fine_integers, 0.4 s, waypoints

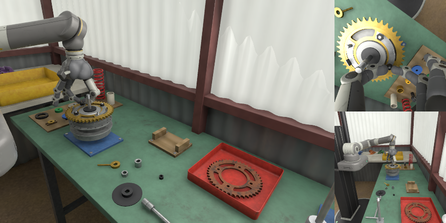R 425 226 883, 0 -1 -100, -56 83 -1, 6, tips 0 -17 159, 30 96 176, 0 12 160, -30 97 176. Base. Camera 140 -581 1243, 61 66 -44, 75 -66 5
42459,22583,88296,-9253,30006,-97,623,0,-1733,15852,3034,9626,17552,0,1220,16015,-3034,9671,17555,0,0,0

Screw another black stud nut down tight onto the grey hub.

42385,22496,88210,-10198,29781,-12,1147,0,-2049,15865,3034,9726,17452,0,1514,16022,-3034,9871,17455,-15,4,3
